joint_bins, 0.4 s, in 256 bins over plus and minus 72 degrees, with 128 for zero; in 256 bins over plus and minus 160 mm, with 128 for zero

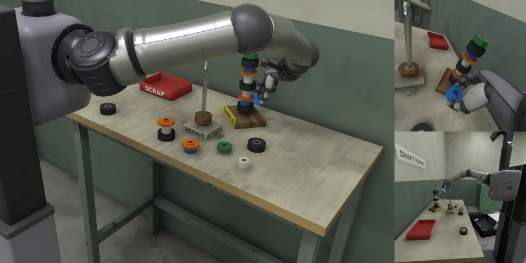R joints 122 51 28 73 -11 -53 -56, 539 -262 919, -23 26 -94, 76 65 0, 27, tips 11 18 104, 20 57 105, 5 57 105, -8 36 47. Torso joints 742. Base. Camera -429 -761 1396, 70 52 -48, 61 -79 4

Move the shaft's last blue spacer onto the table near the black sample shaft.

99 123 138 100 141 129 118 35 128 129 128 128 127 128 128 127 128 128 128 128 128 128 128 128
